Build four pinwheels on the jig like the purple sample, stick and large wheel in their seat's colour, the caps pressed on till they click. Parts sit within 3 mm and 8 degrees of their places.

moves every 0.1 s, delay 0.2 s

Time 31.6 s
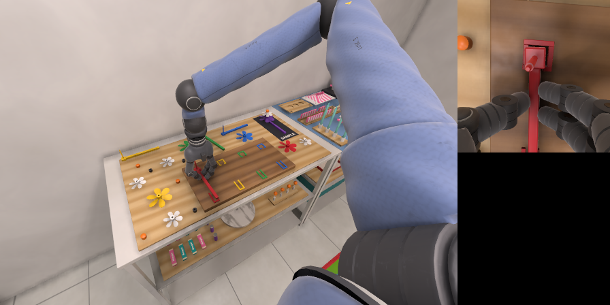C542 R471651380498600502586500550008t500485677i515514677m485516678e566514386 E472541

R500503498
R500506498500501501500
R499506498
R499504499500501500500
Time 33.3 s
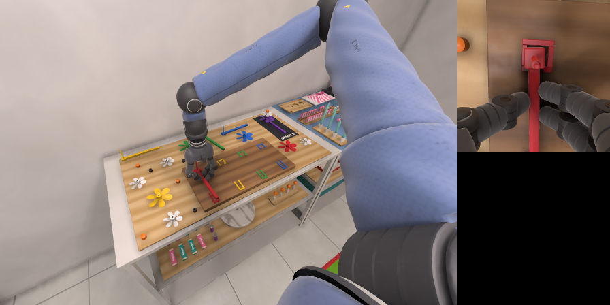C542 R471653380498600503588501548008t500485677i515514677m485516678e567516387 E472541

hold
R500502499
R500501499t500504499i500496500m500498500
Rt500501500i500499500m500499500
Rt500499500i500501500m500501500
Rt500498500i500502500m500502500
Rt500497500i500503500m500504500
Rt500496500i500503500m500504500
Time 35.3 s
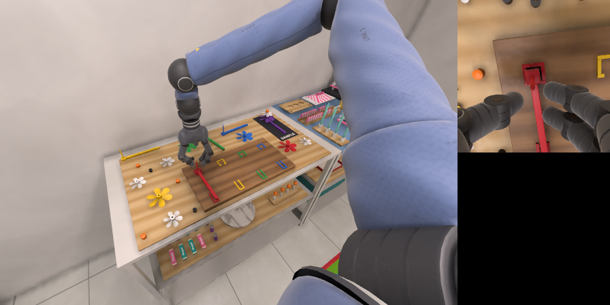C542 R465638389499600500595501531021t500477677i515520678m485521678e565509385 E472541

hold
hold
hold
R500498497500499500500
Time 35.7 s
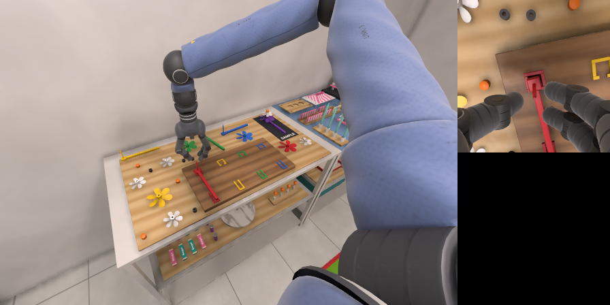C542 R464635392500600500597500525021t500477677i515521678m485521678e564507384 E472541

R503498494500496500500i500501500e504496498
R510504485500489500500e509497498
R515514477500482500500e512503500
R516525476500482500500e510510503
R513531481500485500500e506515505
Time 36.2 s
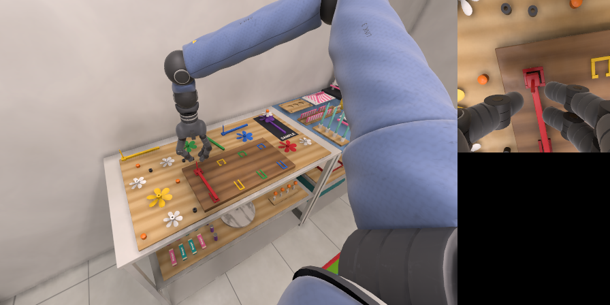C542 R466635389500600500595500532021t500477677i515521678m485521678e565506384 E472541

R507527489500491500500e502514505
R502518495
R500508498
hold
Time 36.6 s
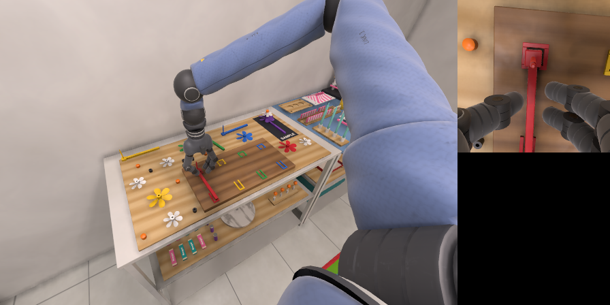C542 R471646382500600500586500552022t500477677i515522678m485521678e567511385 E472541

hold
hold
R499506498
R498512498
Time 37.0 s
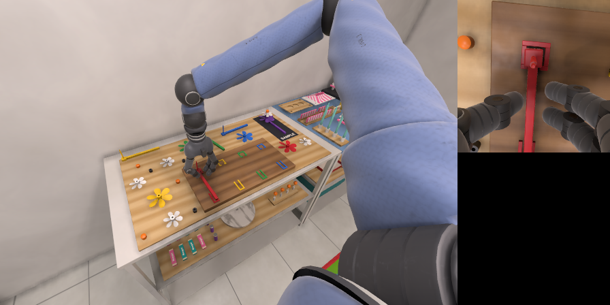C542 R471648381500600500585500552022t500477677i515522678m485521678e567513386 E472541

R498514498
R499512498
R500507498
hold
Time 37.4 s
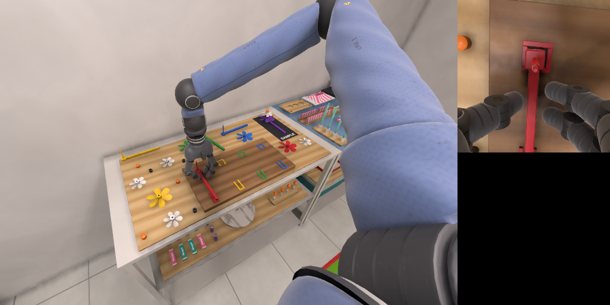C542 R471651381500600500585500552022t500477677i515522678m485521678e566515387 E472541

hold
Rt500504500i500495500m500496500
Rt500505500i500494500
Rt500505500m500495500
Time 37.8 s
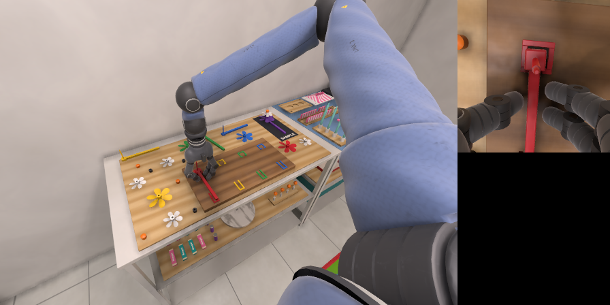C542 R471654381500600500585500552021t500477677i515522678m485521678e565516387 E472541

Rt500505500i500494500m500495500
Rt500505500i500494500m500495500
Rt500502500i500494500m500495500
Rt500502499i500498499m500499499
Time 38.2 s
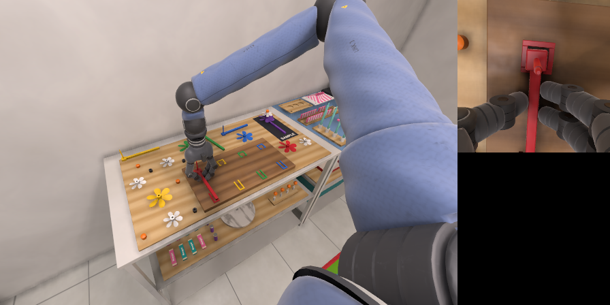C542 R471654381500600500585500552010t500483677i515515679m485516678e565516387 E472541

R499501499t500505498i500497498m500497499
Rt500506497m500498498
Rt500507498i500495498m500496499
Rt500506498
hold
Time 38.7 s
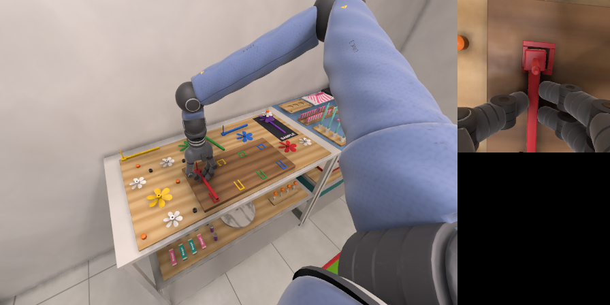C542 R470654381500600500585500552009t500483677i515514678m485515678e565516387 E472541

hold
R500499499500501500500
R500498499500502500500
R500499500500503500500
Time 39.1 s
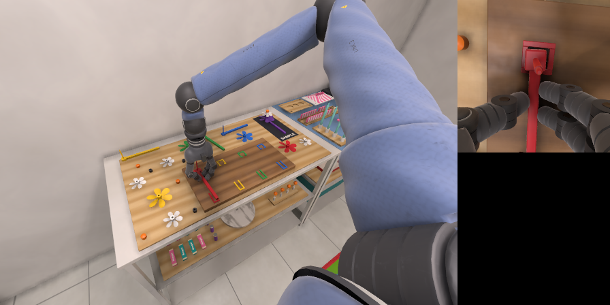C542 R470654381500600500586500552008t500484677i515514679m485515678e565516387 E472541

R500500500500503500500
R499501499
R499502499
R499503499
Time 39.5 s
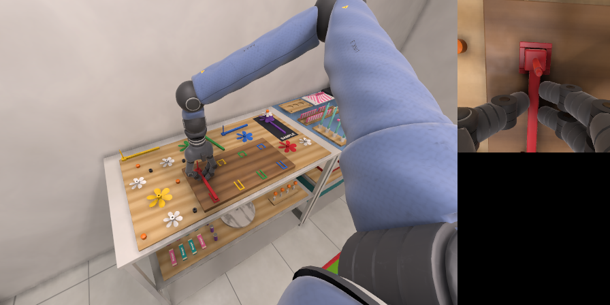C542 R471653381499600500587501548008t500484677i515514678m485515678e566516387 E472541

R500503499
R500502499
hold
hold
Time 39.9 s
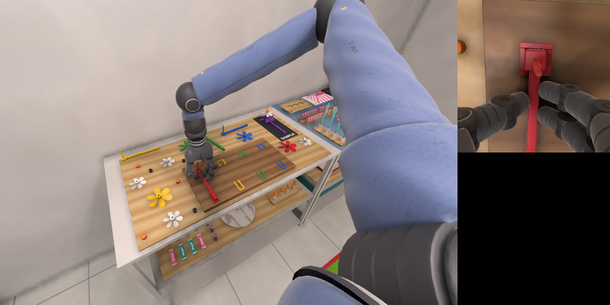C542 R470654381499600500587501548008t500484677i515514678m485515678e565517387 E472541

R500501499500501500500
hold
R500502499
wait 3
R500501499t500504499i500497499
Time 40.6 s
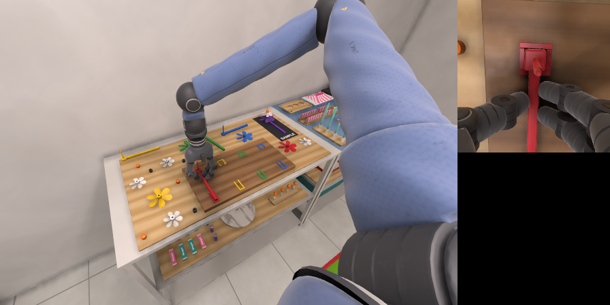C542 R471654382499600500588501548008t500484677i515514678m485515678e566517387 E472541

Rt500501500i500499500m500499500
Rt500499500i500501500m500501500
Rt500498500i500502500m500502500
Rt500496500i500504500m500504500
Rt500495500i500505500m500505500
Rt500495500i500505500m500505500
Rt500495500i500505500m500505500
R499500499
R499494499
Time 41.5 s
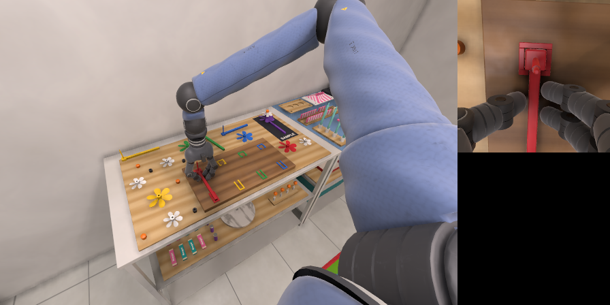C542 R471654382499600500588501548016t500480676i515518678m485519678e566517387 E472541

R498486501501501500500i500502500
R494474507501506500500t500501500i500501500m500499500e501484494
R488466513500511500500i500499500e498480493
R485465518500513500500i500499500
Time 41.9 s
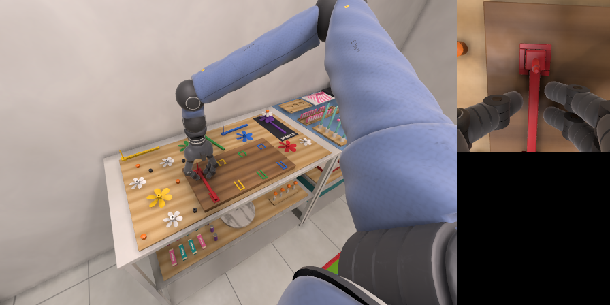C542 R470652382499600500588501547023t500476676i515521678m485522678e566516387 E472541

R485471518500513500500
R489481514500510500500
R493489508500507499500
R497495503
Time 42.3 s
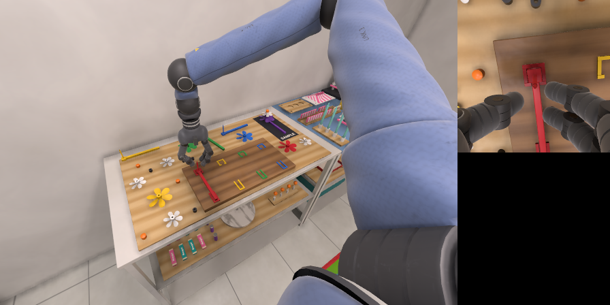C542 R465638389499600500595501531021t500478676i515521678m485521678e565508385 E472541

hold
hold
R497498500500501500500
R493496502500503500500t500499500i500501500
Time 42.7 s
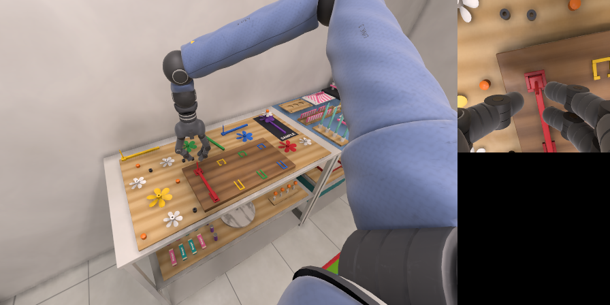C542 R464635392500600500597500525021t500478676i515521678m485521678e563507384 E472541

R481498507500509500500
R468503513501515500500
R455508519501521500500e458510506
R448510523501525500500e450512505
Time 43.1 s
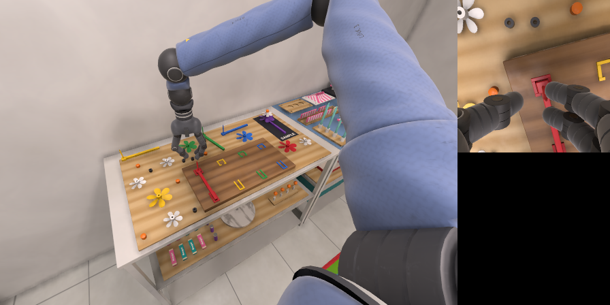C542 R458634394500600500599500516022t500477676i515522678m485521678e560507385 E472541

R444510524501527500500
R444510525501528501500
R444511525501528501500
R444511525501528501500
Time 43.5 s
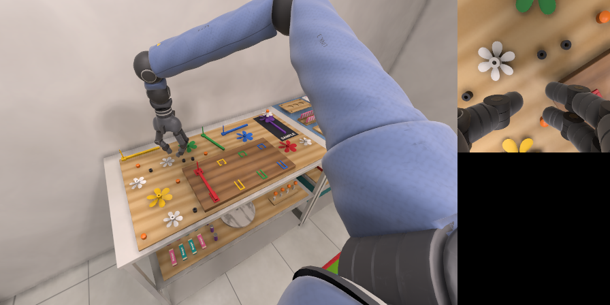C542 R437638405500600500598500480022t500477676i515522678m485521678e540512387 E472541

R444510524502528500500
R444510524502528500500
R443511524502527500500
R446512524502526500500e436526482
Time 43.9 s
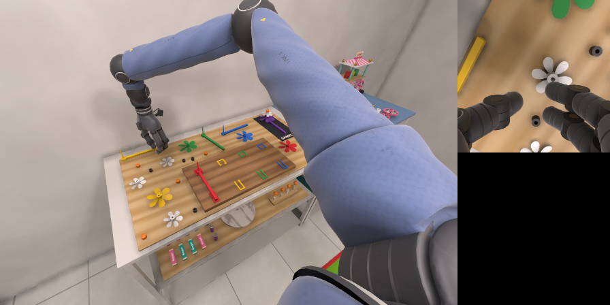C542 R416642415500600499585499447022t500477676i515522678m485521678e516522386 E472541

R453514520502523501500
R463515516502519501500
R479515510501512501500
R490512505
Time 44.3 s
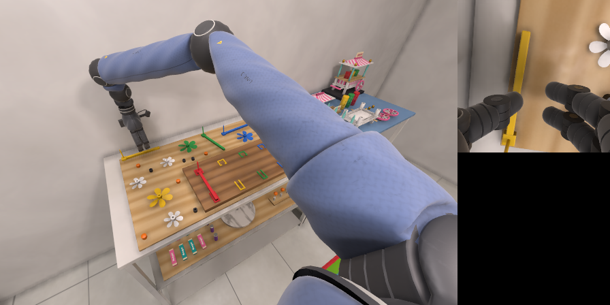C542 R393648426500600499556499417022t500477676i515522678m485521678e491533380 E472541

R498507501502501500500
hold
hold
hold
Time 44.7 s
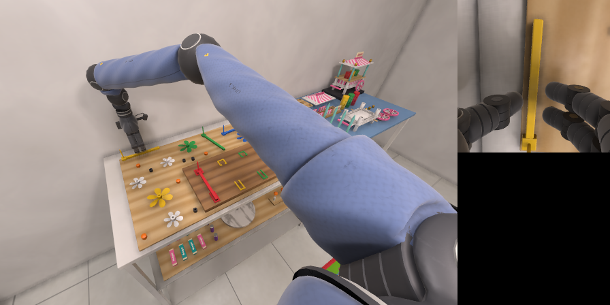C542 R388652428500600500550500413022t500477676i515522678m485521678e482539377 E472541

R500510499
R501519499500501500500
R501522498
R501516499
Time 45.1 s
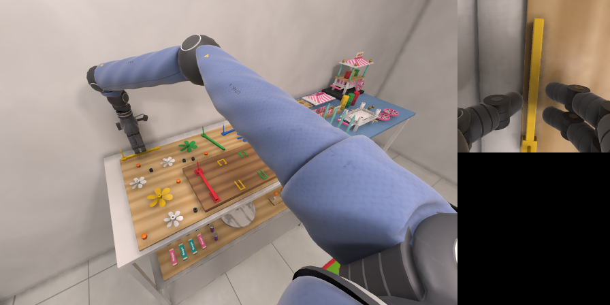C542 R388654429500600501550500413022t500477676i515522678m485521678e482540377 E472541

R500509498
hold
hold
hold
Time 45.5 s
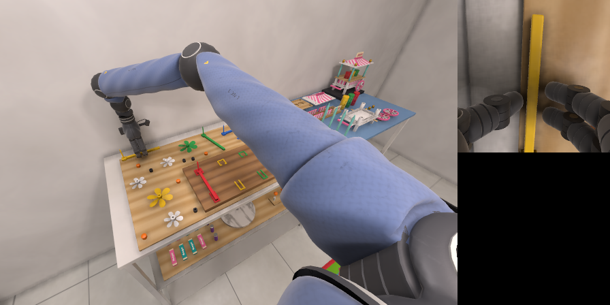C542 R389659428500600500549500413022t500477676i515521678m485521678e482544378 E472541

R500502499m500501500
R500501499t500504500i500496500m500497500
R500500499t500505500m500496500
hold
Rt500505500i500495500m500496500
Rt500505500i500495500m500496500
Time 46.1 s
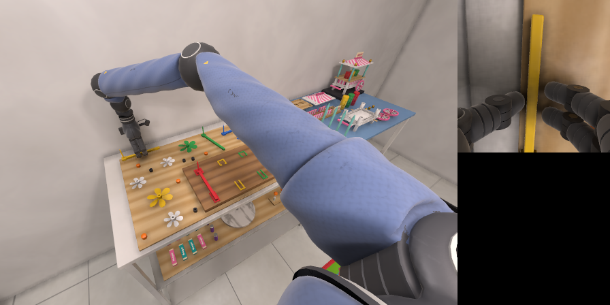C542 R389659428500600500549500413018t500479676i515520678m485519678e482544378 E472541

Rm500496500
Rt500499500i500499500m500495500
Rt500499500m500499500
Rt500504499i500497499m500498499
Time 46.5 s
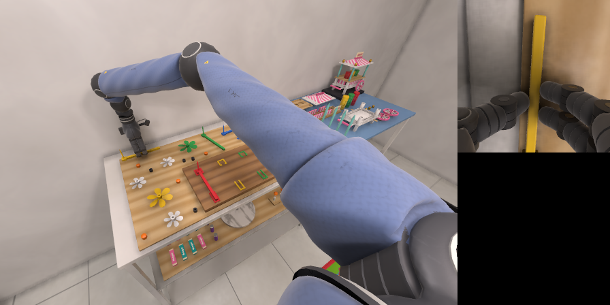C542 R389659428500600500549500413010t500484677i515516678m485516678e482544378 E472541

Rt500508498i500496499m500498499
Rt500507498
Ri500495498m500497499
Rm500496499
hold
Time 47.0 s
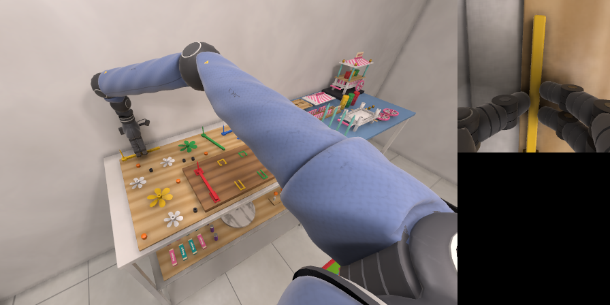C542 R389659428500600500549500413008t500485677i515515678m485516678e482544378 E472541

hold
R501492498
R504481497500501500500
R516468494500506500500e521477507
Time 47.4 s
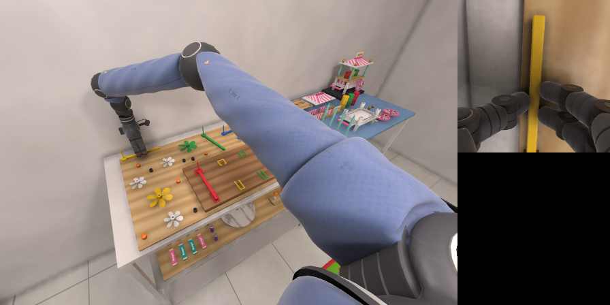C542 R389659428500600500549500413008t500485677i515515678m485516678e482544378 E472541

R530462489500512500500e536463511
R547469483500519500500e550455513
R559481479500523500500e561469517
R565489477499525500500e569485519
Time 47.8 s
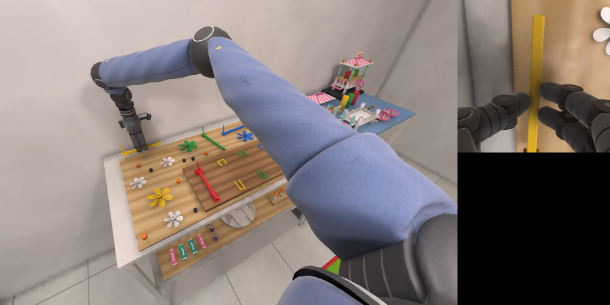C542 R395648426500600501541501409008t500485677i515515678m485516678e493534381 E472541

R565492477499526500500
R565492477499526499500e564485509
R565492476499526499500e560482504
R565491476499526499500e563489503
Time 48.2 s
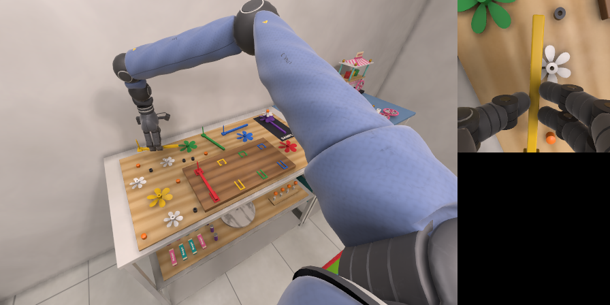C542 R420641417499600502507502400008t500485677i515515678m485516678e522524388 E472541

R566493476498526499500e566500503
R566493477498526499500e566502500
R565493477499526499500e565501496
R564492477499526499500e565502493
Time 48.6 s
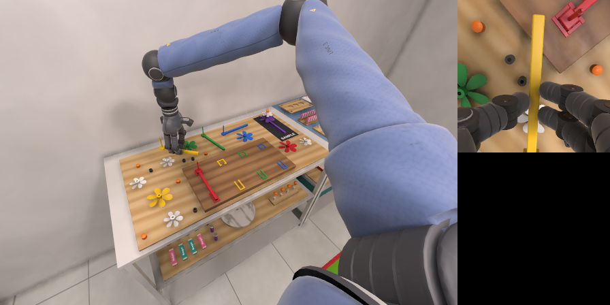C542 R444638409499600502475502403008t500485677i515515678m485516678e550519389 E472541

R565492476499526499500e566504490
R565493476499526499500e566504486
R564496477499526499500e563504483
R556507480499523499500e551498482
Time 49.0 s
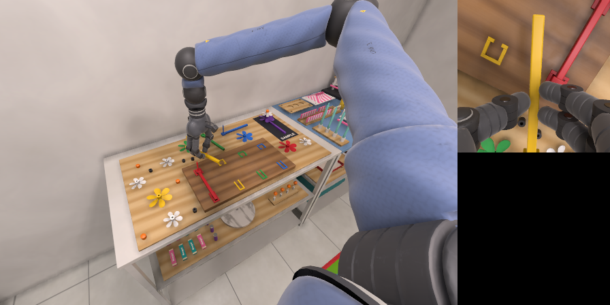C542 R474634398499600501437500422008t500485677i515515678m485516678e578519386 E472541

R545521483499518499500e538502486
R527535489499511499500
R512542495499505499500
R503536498500502499500
